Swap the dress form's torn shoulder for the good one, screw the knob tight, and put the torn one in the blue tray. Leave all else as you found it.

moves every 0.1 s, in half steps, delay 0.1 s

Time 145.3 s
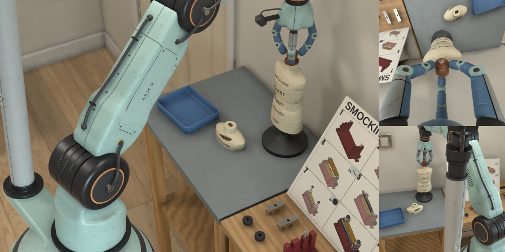C541 R555724577500600500508500600033t500476647i521513647m479512646e494649516

R502500501500400500500
R500500500500402500500
R500500500498400499500t500505500i495497500m504498501
R500500500498400499500
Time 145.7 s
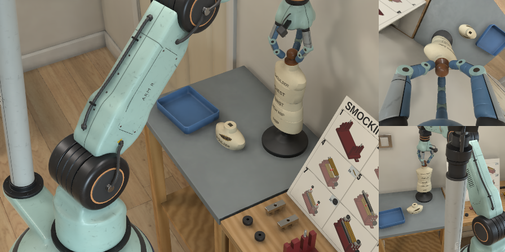C541 R555724577500600500436500577033t500476647i521513647m479512646e494649516

R500500500500408500500t500505500i495497500m504498500
R500500500500444500500t500500499m506497500
R500500500500480500500t500509496i489493494m512494494
Rt500517492i479487487m523489487
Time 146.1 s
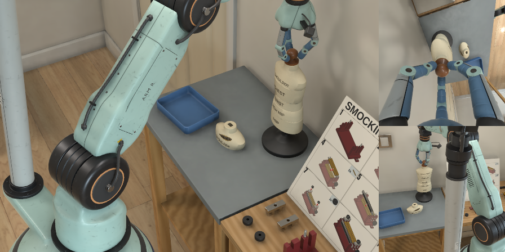C541 R555724577500600500403500525026t500479647i518511648m481510648e494649516

Rt500518492i478486486m523489486
R500498500500508500500i479487487
R500498500500544500500i478487486
R500500500500584500500t500517492m523489486
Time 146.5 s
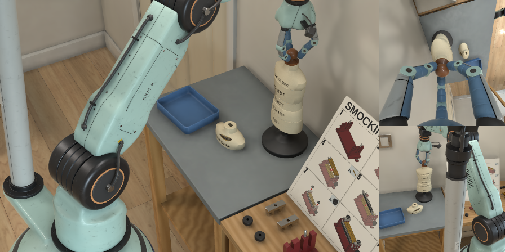C541 R555724577500600500404500527022t500481646i517510647m483509647e494649516

R500500500500602500500t500518491i475486485m524487485
R500498500500606500500t500520489i473485482m526486482
R500498500500604500500t500522488i471484479m528484480
R500500500502604501500
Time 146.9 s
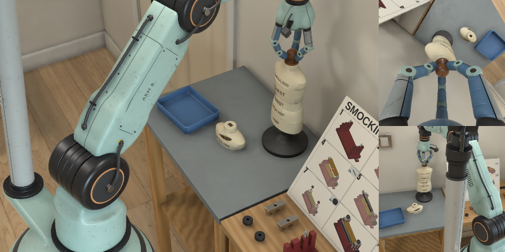C541 R555724577500600500445500583022t500481646i517509647m484509647e494650516

R499498502503606500500
R499498502500606500500i471485480
R500498500500604500500
R502498501500604500500
